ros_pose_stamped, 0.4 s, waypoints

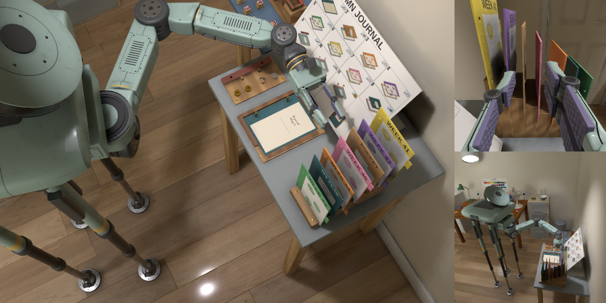R 766 -60 1000, 24 -97 -7, -97 -24 0, 38. Base. Camera 425 -567 2198, 5 37 -93, 98 -22 -3
pose: {position: {x: 0.7659, y: -0.0599, z: 1.0001}, orientation: {x: 0.576, y: -0.450, z: 0.537, w: 0.421}}
gripper: {position: 0.0378}
base: {forward: 0.0000, left: 0.0000, turn_left: 0.000}

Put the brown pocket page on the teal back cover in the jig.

pose: {position: {x: 0.7824, y: -0.0792, z: 1.0048}, orientation: {x: 0.560, y: -0.432, z: 0.560, w: 0.430}}
gripper: {position: 0.0170}
base: {forward: 0.0001, left: 0.0000, turn_left: 0.000}
